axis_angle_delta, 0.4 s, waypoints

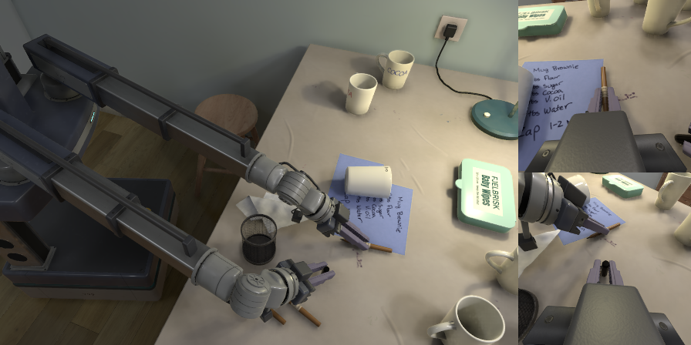R 851 -447 35, 67 49 -56, 58 -81 0, 15. L 952 -361 16, 75 -18 -64, -23 -97 0, 11. Camera 716 -823 813, -2 65 -76, 100 3 0

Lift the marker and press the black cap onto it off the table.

right position: 0.0 0.0 10.1; rotation: 0.60 -0.80 -0.01 1.0; gripper: 0.0
left position: 0.0 0.0 10.1; rotation: -0.46 -0.89 0.04 1.0; gripper: 0.0
